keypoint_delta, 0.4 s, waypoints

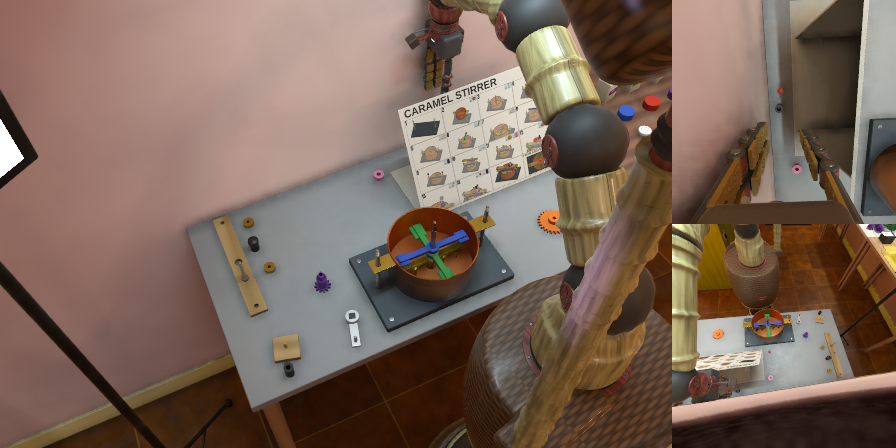R 187 1048 1224, -1 100 0, 40 1 -92, 43. Camera 2067, -5 79 61, 100 7 0

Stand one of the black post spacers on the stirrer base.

R507533494504500491497499505
